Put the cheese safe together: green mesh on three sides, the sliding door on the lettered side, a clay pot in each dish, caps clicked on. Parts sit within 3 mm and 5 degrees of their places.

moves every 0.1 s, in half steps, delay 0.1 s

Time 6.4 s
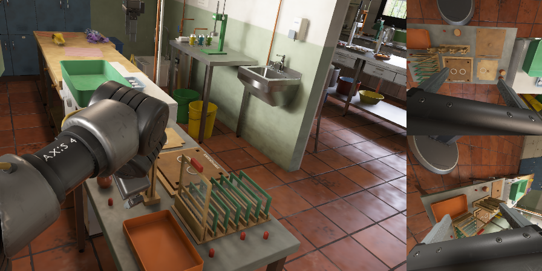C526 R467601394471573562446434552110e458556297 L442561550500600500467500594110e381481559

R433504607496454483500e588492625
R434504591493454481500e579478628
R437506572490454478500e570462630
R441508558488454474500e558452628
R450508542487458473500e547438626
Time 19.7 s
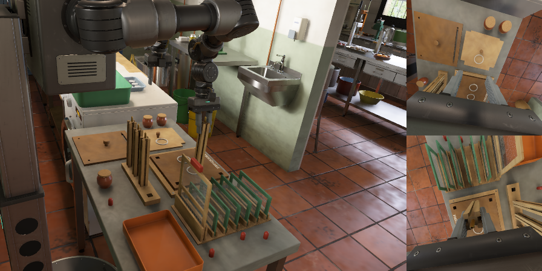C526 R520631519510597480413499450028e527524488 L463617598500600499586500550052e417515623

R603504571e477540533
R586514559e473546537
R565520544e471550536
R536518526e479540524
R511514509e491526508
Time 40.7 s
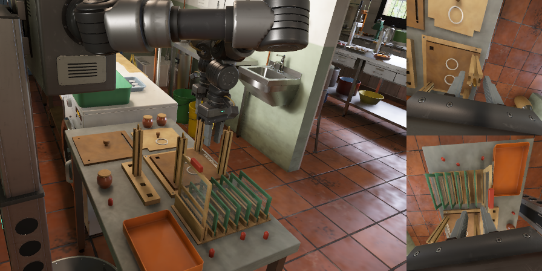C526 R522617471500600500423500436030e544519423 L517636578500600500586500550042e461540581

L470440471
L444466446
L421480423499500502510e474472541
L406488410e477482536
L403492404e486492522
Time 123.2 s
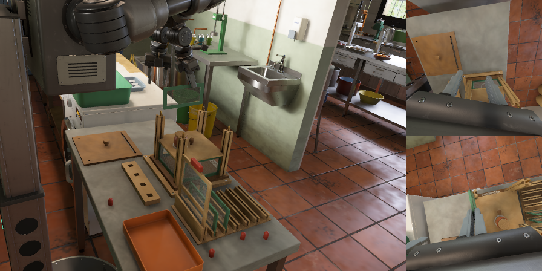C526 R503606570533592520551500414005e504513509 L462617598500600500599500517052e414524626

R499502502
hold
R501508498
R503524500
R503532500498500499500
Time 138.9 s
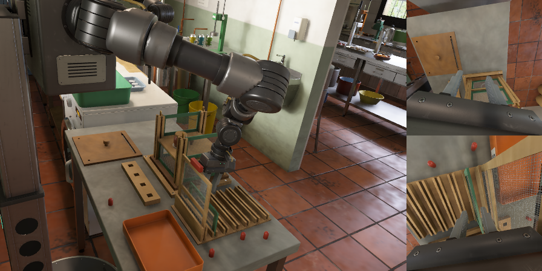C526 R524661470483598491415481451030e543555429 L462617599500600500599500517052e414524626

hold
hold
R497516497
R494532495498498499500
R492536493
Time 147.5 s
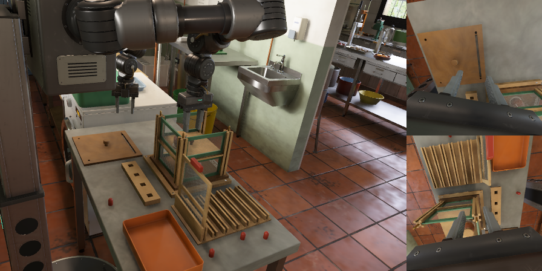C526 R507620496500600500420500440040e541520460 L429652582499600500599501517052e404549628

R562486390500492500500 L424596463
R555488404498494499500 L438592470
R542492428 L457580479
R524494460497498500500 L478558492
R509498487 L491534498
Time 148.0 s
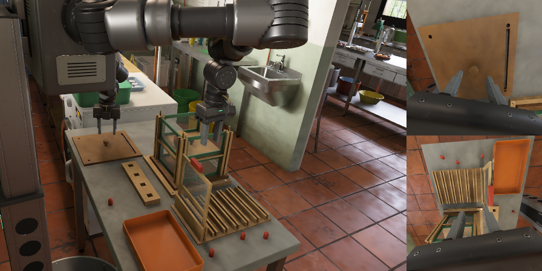C526 R521617472500600501423501436040e544518426 L413675574499600500599501517052e394570625

hold
R500500500500500500500 L503504500
L501500498
hold
R500500500
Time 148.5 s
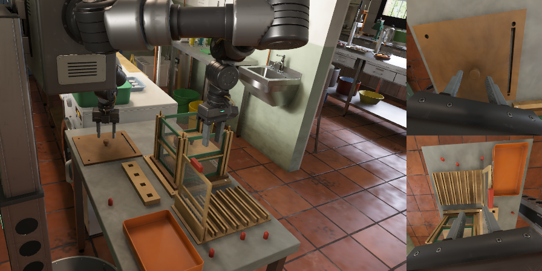C526 R521617471500600500423500436040e544518423 L413678574500600500599500517052e392573623

hold
hold
R500500503
hold
hold
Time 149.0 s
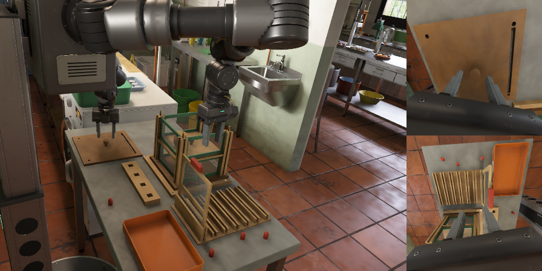C526 R521617471500600500423500436040e544518423 L413678574500600500599500517052e392573623

R500500500
hold
hold
L500520500501498498500e501510496
L501540498e502520491
L500544497
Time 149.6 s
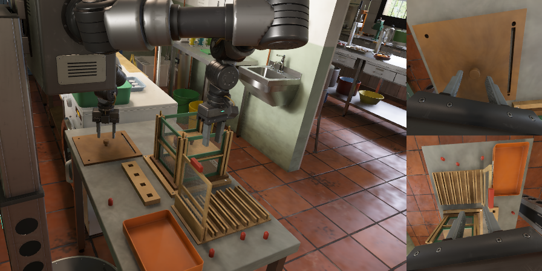C526 R521617471500600500423500436040e544518424 L413679574500600500598500518052e392574623

L501534498500500500460
L501522498498500499460
L500510500500500500460
L499502502500500500460
L500500500
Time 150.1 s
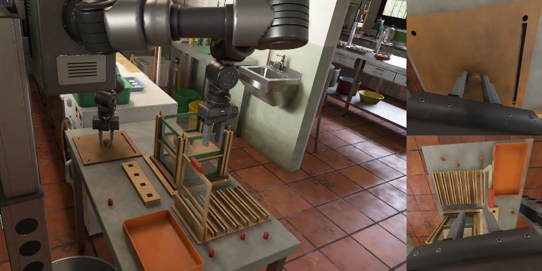C526 R521617471500600500423500436040e544518424 L413687574500600500598500518028e393578621

hold
hold
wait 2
L502470501
L504436501
L511398502e516438527
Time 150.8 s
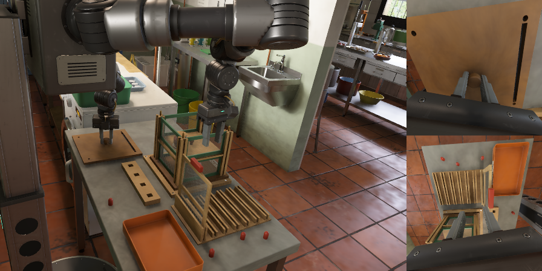C526 R521617471500600500423500436040e544518424 L413683574500600500598500518027e392577621

L517376505e532422528
L527364508e541410526
L532368509e547404520
L538368512e548396515
L539370513e545388510
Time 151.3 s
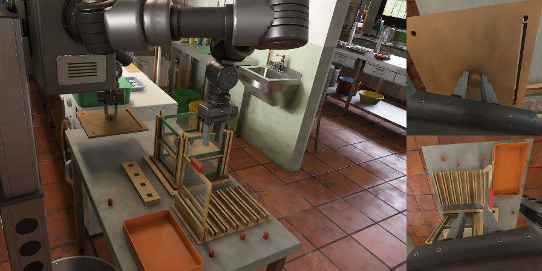C526 R522617471500600500423500436040e544518424 L419652576500600500598500518027e399558628

L547372510e543386503
L557376505e542386494
Re500494503 L573386495e548392481
L588402484e562406469
L604424469e578428457
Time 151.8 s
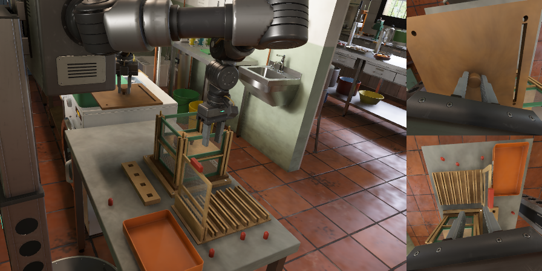C526 R521617471500600500423500436040e544518424 L433622577500600500598500518027e410530628

L616448458e587448449
L621472449e595472437
L621488447e593490433
L622498442e590502430
L621502441e586508426
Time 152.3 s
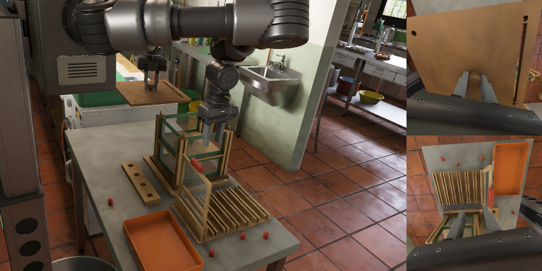C526 R522617471500600500423500436040e544517424 L463613565499600500598501518027e433518614

L621506441e582510418
L621508441e578508411
L621510441
L617512443
L600516452
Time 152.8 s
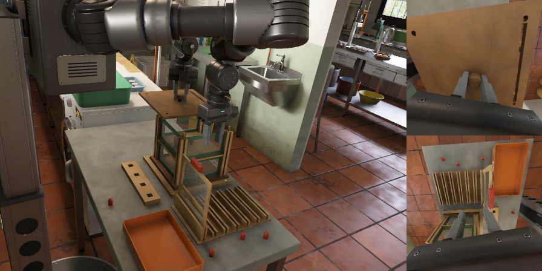C526 R522617471500600500423500436040e544517424 L495615550499600500598501518027e454521592

L576522465
L540518482
L513512498
L499506504
hold
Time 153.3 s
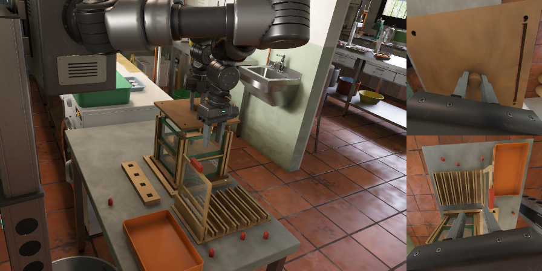C526 R522617471500600500423500436040e544517424 L508620544500600500598500518027e463526577

hold
hold
hold
L497512500
L497526500
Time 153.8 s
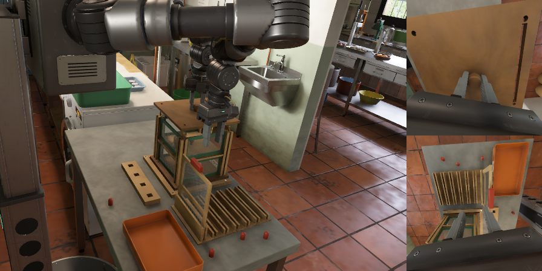C526 R522617471500600500423500436040e544517424 L508620544500600500598500518027e463527577

L497528500
L500522500500498500500
L500524500
L500526500
L497522500
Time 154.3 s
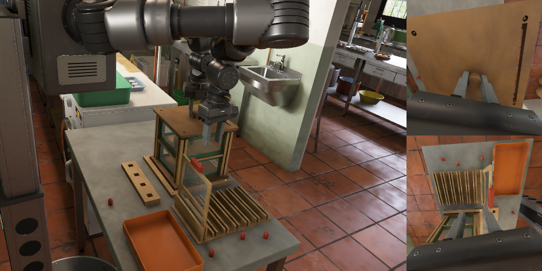C526 R522617471500600500423500436040e544517424 L508628544500600500598500519027e463532576

L497514500
hold
hold
hold
hold
L500502500500500500514
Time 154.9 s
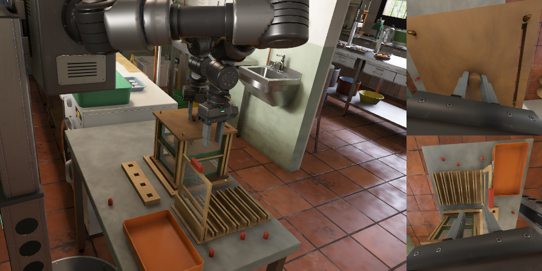C526 R522617471500600500423500436040e544517424 L508631544500600500598500519027e464534576

hold
hold
hold
R489506491500504500500 L500486500
R470516474500514500500 L500460500e499466504
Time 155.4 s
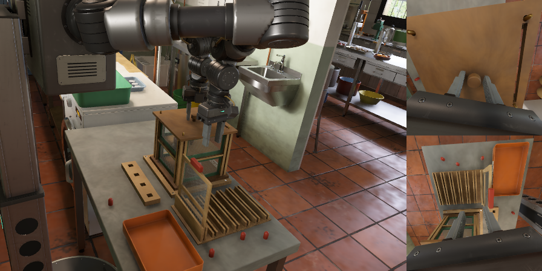C526 R521617471500600500423500436040e544517424 L508631544500600500598500519041e464535576

R455528460500522500500 L490446515
R453538459500524500500 L474452539
R464538471500518500500e505548486 L458466569
R482526487500510500500e502540489 L443478602
R497512500e501522490 L434488618499500502509
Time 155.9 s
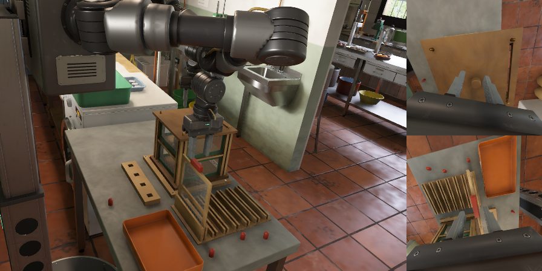C526 R512625463500600500414500449040e544525421 L502620554500600501598500519041e459526585

R500504503 L430492622
L430494619500500500500
L430494617
L431494612e411482574
L432494614
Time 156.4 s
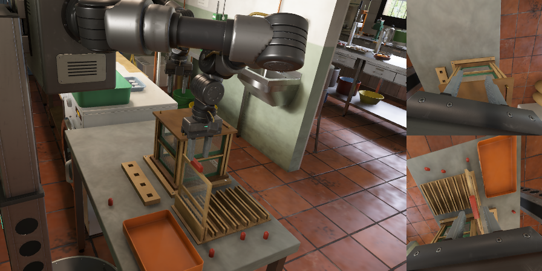C526 R512626463500600500413500450040e545528421 L484618585501600500598499519050e439522610

L440494602
L456494578
L473498546
L489500519
hold
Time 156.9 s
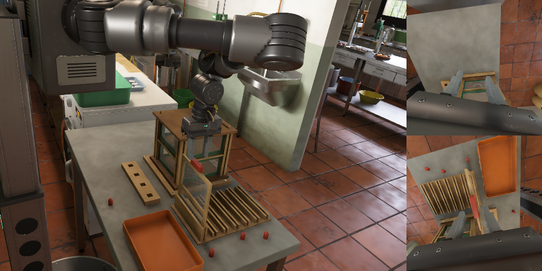C526 R512626463500600500413500450040e545528420 L472617604500600500598500519050e421520622

hold
hold
hold
hold
hold
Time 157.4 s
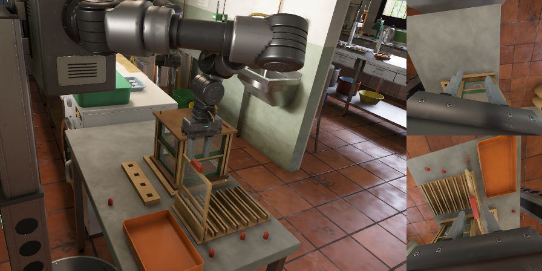C526 R512626463500600500413500450040e545528420 L472617605500600500598500519050e421520622

R498500499
hold
hold
hold
R500520500
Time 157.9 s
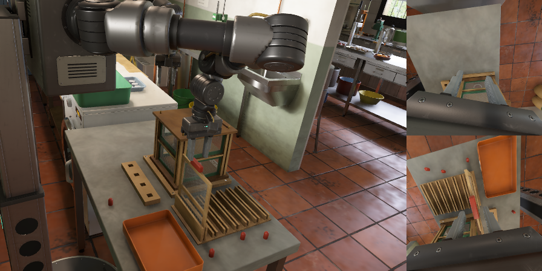C526 R512626463500600500413500450040e545528421 L472617605500600500598500519050e421520622

R498542499
R500548497
R501540498500500500460
R501524498
R500510500
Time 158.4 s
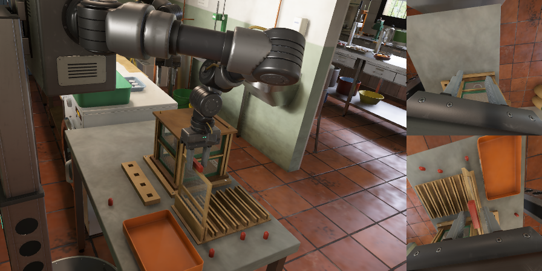C526 R512636463500600500413500450040e545536421 L472617605500600500598500519050e421520622

hold
hold
hold
hold
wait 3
R500474500
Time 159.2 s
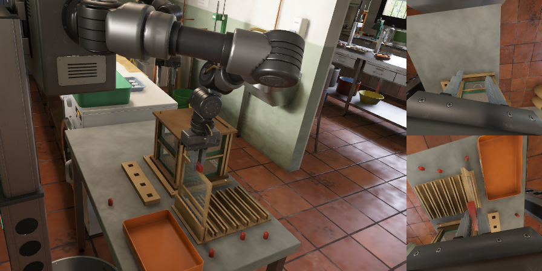C526 R512636463500600500413500450013e545537421 L472617605500600500598500519050e421520622

R500446500
R500426500e498436496
R502420501
R514404515
R532394530
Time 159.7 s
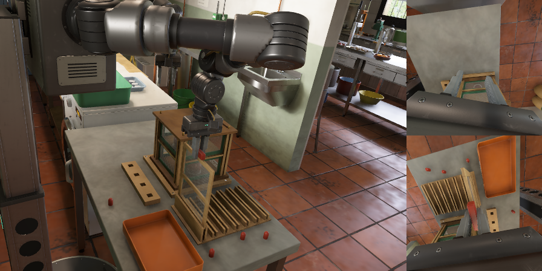C526 R512623463500600500413500450013e544525420 L472617605500600500598500519050e421520622

R557398553
R577410570e488428516
R589418581502500501500e489440530
R592418583e490446539
R588420582e488446550
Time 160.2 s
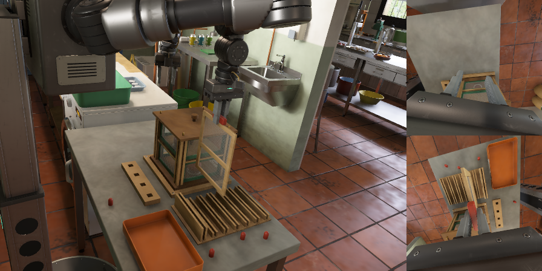C526 R527598477499600500413499450013e541506422 L472617604500600500598500519050e421520622

R586418581e480436562
R586418581501500498500e476440572
R579420585e476452582
R545434598501500498500e475466595
R505450613501500498500e470472607
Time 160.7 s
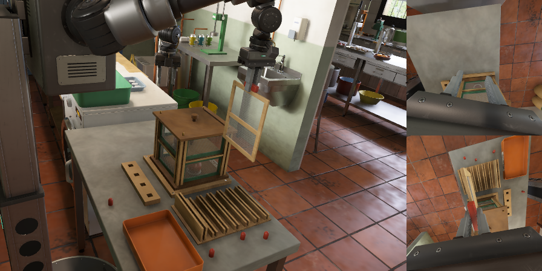C526 R550577498498600501413499450013e536492439 L472617604500600500598500519050e421520622

R469464624e459472613
R448472627501500498500e452476612
R438474629e445486611
R438474629503498500500e440496615
R439480625e435506613
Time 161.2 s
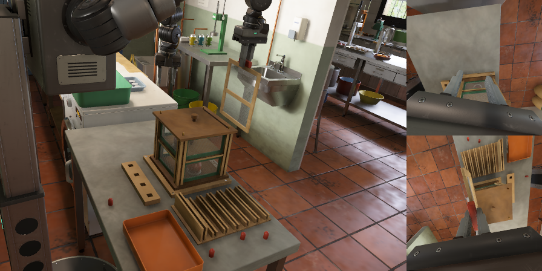C526 R544568526499600502414500450013e525486468 L472618605500600500598500519050e421520622

R444490616e431514610
R458518588
R475542553
R492540522
R500524503
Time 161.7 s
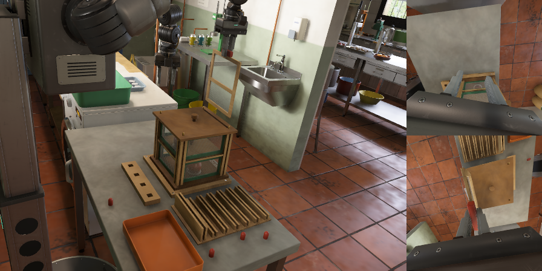C526 R531568554498600502414500449013e511491492 L472618605500600500598500519050e421520622

R501510496
hold
hold
R499498502
hold
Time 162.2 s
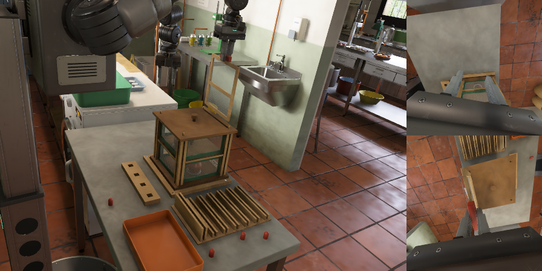C526 R530572555499600503414500449013e512493493 L472617604500600500598500519050e421520622

R501502498
R503506497
R500510497
R498512499
R500512500
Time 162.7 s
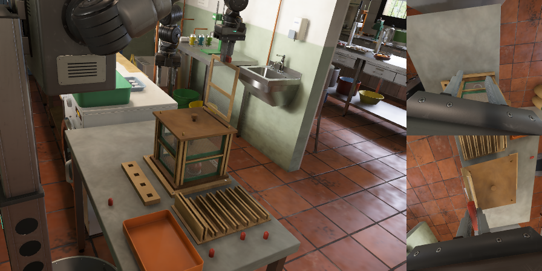C526 R530573555499600503414500449013e513494493 L472617605500600500598500519050e421520622

R500512500
R501510498
R500510497
R500510497
R498512499
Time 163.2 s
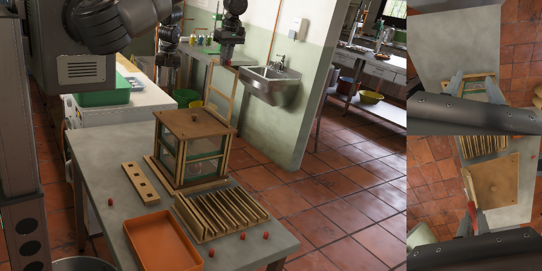C526 R530577555499600503414500449013e514496493 L472617605500600500598500519050e421520622

R499512502
R499512502
R499510502
R499506502
R499504502
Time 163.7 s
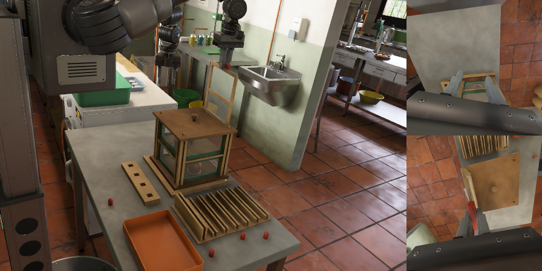C526 R530580555499600503414500449013e515498493 L472617605500600500598500519050e421520622

R500504500
R501506498
R502506494
R502506494
R500508497
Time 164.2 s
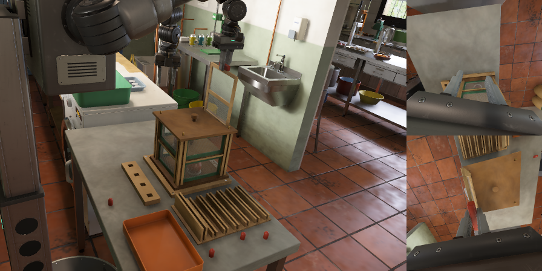C526 R530581555499600503414500449013e515499493 L472617605500600500598500519050e421520622

R500510500
R499510502
R499508502
hold
hold
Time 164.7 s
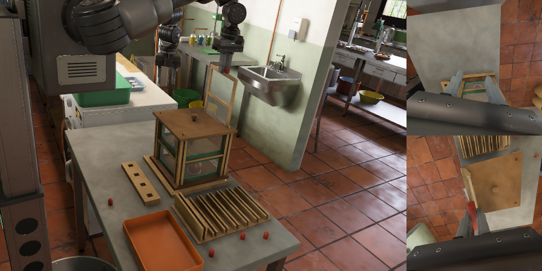C526 R530584555498600503414500449013e516500493 L472617605500600500598500519050e421520622

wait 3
R500498497
hold
hold
R497526503496502499500
R495556509494502498500
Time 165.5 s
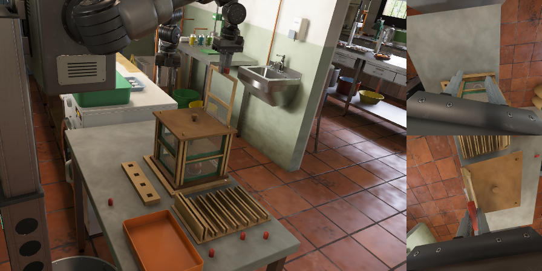C526 R530584555498600503414500449013e516500493 L472617605500600500598500519050e421520622

R495584509494500498500
R498594506
R499600502e509562511
R500598497e508562509
R500596497e505564510
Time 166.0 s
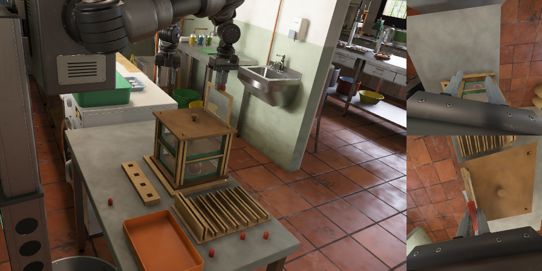C526 R529604557500600500414500450013e516514499 L472618605500600500598500519050e421520622

R498598499e499566513
R500588500e497566513
R500576500e495568509
R500552500
R498526499
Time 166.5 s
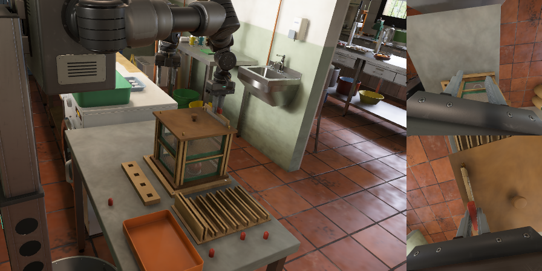C526 R530628556499600500414499450013e516531501 L472618605500600500598500519050e421520622

R500508497
R498502499
hold
hold
hold
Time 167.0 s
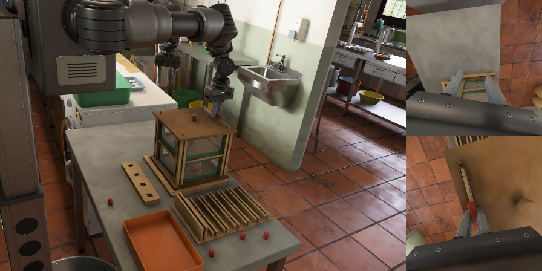C526 R529631556500600500414500450013e515534502 L472617605500600500598500519050e421520622

R501500498500500500514
hold
R498498499
hold
R500484500
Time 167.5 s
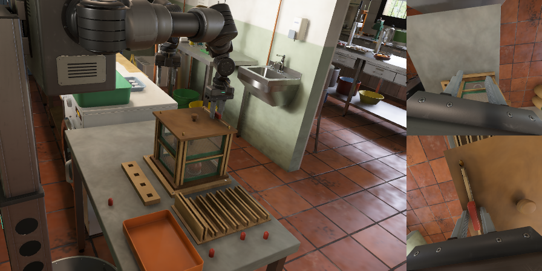C526 R529631556500600500414500450027e516534502 L472617605500600500598500519050e421520622

R500458500
R508444485
R518446458
R535466424
R550484395
